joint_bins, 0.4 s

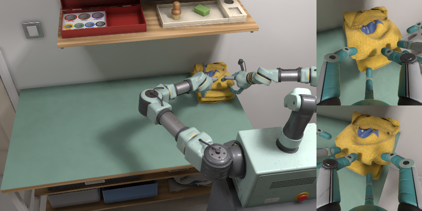R joints 94 31 -106 97 -143 47 -4, 668 -58 901, 66 38 -65, 4 -88 -47, 65, tips 0 -40 147, 35 20 147, -35 20 146. L joints 89 33 -98 98 -144 53 -13, 667 69 901, 66 -37 -66, -3 -88 47, 66, tips 0 40 147, 35 -20 147, -36 -21 146. Torso joints 285. Base. Camera -551 503 1993, 70 -11 -70, -14 -99 1

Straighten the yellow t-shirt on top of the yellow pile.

122 127 131 117 137 123 130 106 128 127 129 130 129 129 126 129 129 125 127 127 117 138 118 134 98 128 127 128 127 129 128 129 129 128 127 128 128 128
